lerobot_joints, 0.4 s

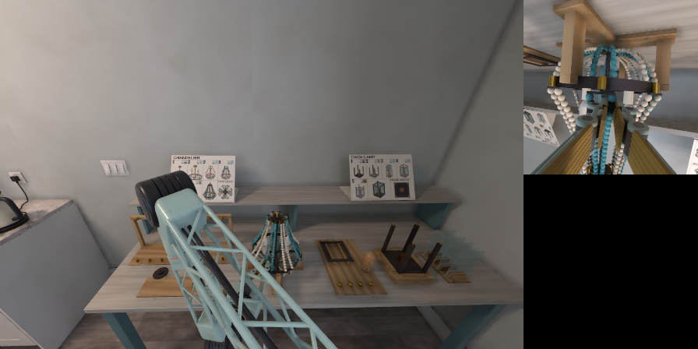R joints -46 69 138 -113 90 -151, 646 191 159, 90 -39 -18, 41 91 7, 11. Torso joints 192. Base. Camera 72 209 907, 91 -1 -42, -1 -100 0
{"j1.pos": -46.0, "j2.pos": 69.3, "j3.pos": 137.9, "j4.pos": -113.1, "j5.pos": 89.7, "j6.pos": -150.5, "grip.pos": 6, "t1.pos": 192.2, "forward.pos": 0.0, "left.pos": 0.0, "turn_left.pos": 0.0}

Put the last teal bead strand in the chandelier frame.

{"j1.pos": -46.0, "j2.pos": 70.0, "j3.pos": 137.6, "j4.pos": -113.2, "j5.pos": 89.9, "j6.pos": -150.3, "grip.pos": 0, "t1.pos": 192.2, "forward.pos": 0.0, "left.pos": 0.0, "turn_left.pos": 0.0}
